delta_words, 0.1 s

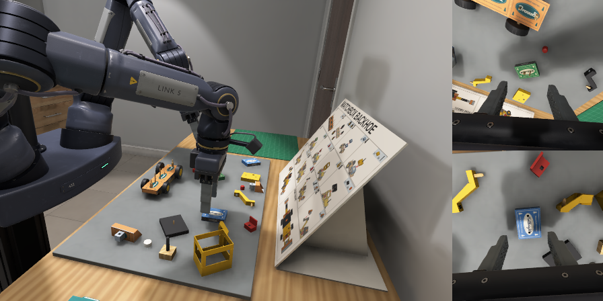R -17 317 533, -2 100 1, -16 0 -99, 60. L -57 250 746, 37 92 -8, -8 12 99, 61. Base. Camera 369, 2 35 94, 100 -7 0

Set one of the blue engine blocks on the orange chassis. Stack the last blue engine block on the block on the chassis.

R right 1 near 2 tipright 1 L right 55 away 37 ccw 5 tipleft 6 B500500500
